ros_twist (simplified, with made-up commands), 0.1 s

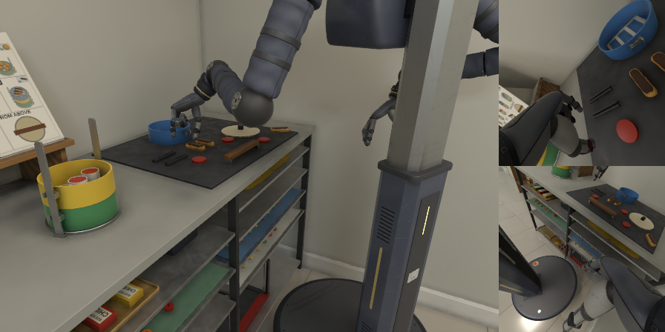R 119 -201 879, -38 7 -92, 63 74 -21, 96, tips 15 -12 123, 21 106 124, 4 106 125, -13 107 122, -28 104 102. L 437 382 910, -19 23 -96, -77 -64 0, 37, tips 15 -11 124, 15 -83 126, 7 -43 74, -10 -40 66, -21 -39 60. Base. Camera -576 800 1253, 77 -51 -39, -55 -84 0

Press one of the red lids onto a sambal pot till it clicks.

right_twist: {linear: {x: 0.000, y: 0.000, z: 0.000}, angular: {x: 0.00, y: 0.00, z: 0.00}}
right_gripper: {position: 0.096}
right_thumb: {thumb_x: 0.000, thumb_y: 0.000, thumb_z: 0.000}
right_index: {index_x: 0.000, index_y: 0.000, index_z: 0.000}
right_middle: {middle_x: 0.000, middle_y: 0.000, middle_z: 0.000}
right_ring: {ring_x: 0.000, ring_y: 0.000, ring_z: 0.000}
right_little: {little_x: 0.000, little_y: 0.000, little_z: 0.000}
left_twist: {linear: {x: -0.009, y: -0.115, z: -0.045}, angular: {x: 0.07, y: 0.13, z: -0.03}}
left_gripper: {position: 0.038}
left_thumb: {thumb_x: 0.000, thumb_y: 0.000, thumb_z: 0.000}
left_index: {index_x: 0.000, index_y: 0.000, index_z: 0.000}
left_middle: {middle_x: 0.000, middle_y: 0.000, middle_z: 0.000}
left_ring: {ring_x: 0.000, ring_y: 0.000, ring_z: 0.000}
left_little: {little_x: 0.000, little_y: 0.000, little_z: 0.000}
cmd_vel: {linear: {x: 0.000, y: 0.000}, angular: {z: 0.00}}
